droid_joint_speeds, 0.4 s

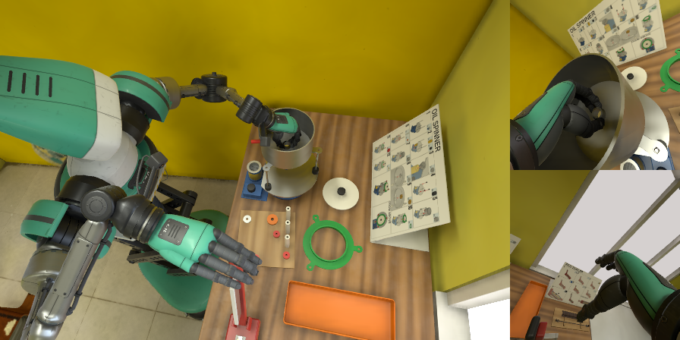R joints 133 63 -80 124 -113 92 -116, 453 -218 571, 49 -9 -87, 85 -15 50, 96, tips 15 -12 123, 21 106 124, 4 106 125, -13 107 122, -28 104 102. L joints 43 47 -28 124 31 -109 62, 476 250 250, 0 1 -100, -90 -44 0, 17, tips 16 -30 124, 24 -62 125, 6 -61 125, -10 -42 56, -22 -42 51. Torso joints 290. Base. Camera 574 -343 1129, -18 47 -86, 97 22 -8

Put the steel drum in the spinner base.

[0.00, 0.00, 0.00, 0.00, 0.00, 0.00, 0.00, 0.00, 0.000, 0.000, 0.000, 0.000, 0.000, 0.000, 0.000, 0.000, 0.000, 0.000, 0.000, 0.000, 0.000, 0.000, 0.000, -0.06, 0.01, -0.01, 0.00, -0.03, 0.06, 0.02, 0.97, 0.000, 0.000, 0.000, 0.000, 0.000, 0.000, 0.000, 0.000, 0.000, 0.000, 0.000, 0.000, 0.000, 0.000, 0.000, 0.000, 0.000, 0.000, 0.000]
